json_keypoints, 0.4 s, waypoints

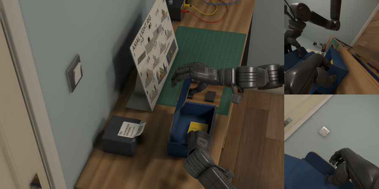R 620 -2 227, 74 5 -67, 66 12 74, 40, tips 15 17 124, 21 71 125, 4 71 126, -12 72 122, -28 74 109. L 540 99 49, 34 -39 -86, 16 92 -35, 6, tips 15 -34 124, 21 -54 125, 4 -55 125, -13 -55 122, -28 -51 110. Base. Camera 362 1162 1257, 24 -71 -66, -96 -28 -5
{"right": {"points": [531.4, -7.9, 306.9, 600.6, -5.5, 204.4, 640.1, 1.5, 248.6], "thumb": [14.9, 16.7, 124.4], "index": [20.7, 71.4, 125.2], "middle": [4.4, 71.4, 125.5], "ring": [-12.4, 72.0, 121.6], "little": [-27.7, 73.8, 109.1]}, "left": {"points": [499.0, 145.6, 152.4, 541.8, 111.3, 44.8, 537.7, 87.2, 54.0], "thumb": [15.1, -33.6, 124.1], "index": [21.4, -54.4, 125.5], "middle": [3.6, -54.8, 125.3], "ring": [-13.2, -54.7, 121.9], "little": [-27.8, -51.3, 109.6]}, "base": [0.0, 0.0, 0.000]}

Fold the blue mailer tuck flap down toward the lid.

{"right": {"points": [529.6, -8.3, 303.7, 603.8, -4.2, 205.9, 637.1, 2.4, 245.2], "thumb": [14.7, 16.6, 124.2], "index": [20.7, 63.1, 125.3], "middle": [4.4, 63.2, 125.5], "ring": [-12.4, 63.8, 121.6], "little": [-27.8, 65.6, 109.2]}, "left": {"points": [499.3, 146.0, 150.9, 541.6, 108.4, 44.6, 538.5, 90.0, 51.8], "thumb": [15.2, -49.9, 118.8], "index": [20.5, -45.0, 121.7], "middle": [4.1, -52.0, 123.9], "ring": [-11.9, -49.2, 119.5], "little": [-27.7, -51.3, 109.6]}, "base": [0.1, 0.1, 0.000]}
